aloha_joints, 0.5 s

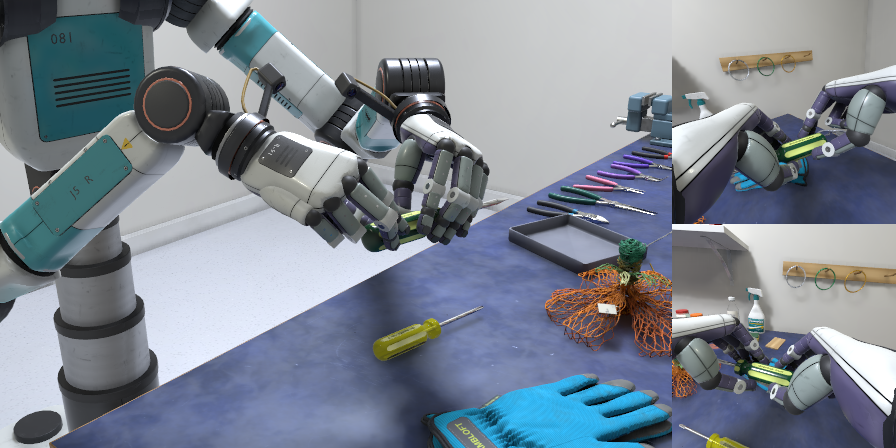R joints 36 16 -29 114 14 -70 61, 599 -8 179, 32 55 -77, 95 -20 25, 20, tips 17 29 121, 23 64 123, 5 65 122, -8 29 64, -17 31 57. L joints 41 30 -32 105 49 -49 33, 610 35 174, 18 -62 -77, -91 20 -38, 22, tips 15 -27 122, 21 -66 123, 4 -61 124, -12 -57 120, -28 -61 108. Torso joints 338. Camera 984 -493 423, -63 69 -36, 74 67 -2
[0.714, 0.531, -0.559, 1.837, 0.857, -0.859, 0.571, 0.23, 0.015, -0.027, 0.122, 0.021, -0.066, 0.123, 0.004, -0.061, 0.124, -0.012, -0.057, 0.120, -0.028, -0.061, 0.108, 0.623, 0.279, -0.513, 1.998, 0.243, -1.228, 1.057, 0.22, 0.017, 0.029, 0.121, 0.023, 0.064, 0.123, 0.005, 0.065, 0.122, -0.008, 0.029, 0.064, -0.017, 0.031, 0.057, 0.338]

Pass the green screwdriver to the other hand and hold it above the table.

[0.714, 0.532, -0.559, 1.838, 0.857, -0.859, 0.570, 0.03, 0.019, -0.061, 0.108, 0.020, -0.044, 0.117, 0.004, -0.055, 0.119, -0.012, -0.054, 0.118, -0.028, -0.060, 0.108, 0.623, 0.279, -0.512, 1.998, 0.243, -1.228, 1.058, 0.06, 0.020, 0.058, 0.107, 0.021, 0.047, 0.118, 0.005, 0.051, 0.116, -0.008, 0.029, 0.063, -0.016, 0.031, 0.057, 0.338]
